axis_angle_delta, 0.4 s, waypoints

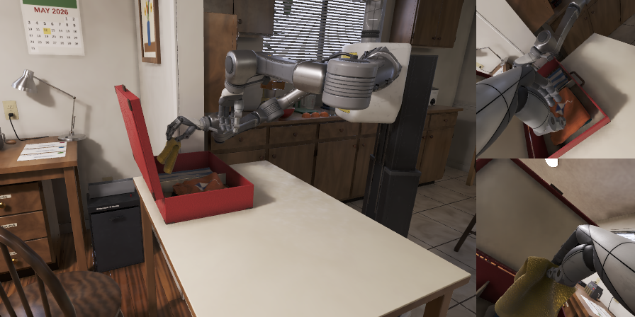R 812 34 200, 65 35 -68, 59 32 74, 4, tips 17 40 134, 18 60 136, 7 59 136, -12 52 132. L 542 248 298, -2 7 -100, -39 92 7, 30, tips 15 -27 134, 25 -74 135, 6 -74 135, -12 -74 132. Base. Camera 473 1286 522, 5 -95 -30, -100 -6 3

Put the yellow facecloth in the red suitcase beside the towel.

right position: 1.0 -0.1 -3.6; rotation: 0.68 -0.69 0.23 0.6; gripper: 0.0; thumb: 0.4 3.1 -1.4; index: 0.3 -2.0 -0.9; middle: -0.1 -1.2 -0.6; ring: 0.0 -0.1 -0.1
left position: 0.0 0.0 0.0; gripper: 3.0; thumb: 0.0 0.1 0.0; index: 0.0 0.0 0.0; middle: 0.0 -0.1 0.0; ring: 0.0 0.0 0.0
base: 0.0 0.0 0.0
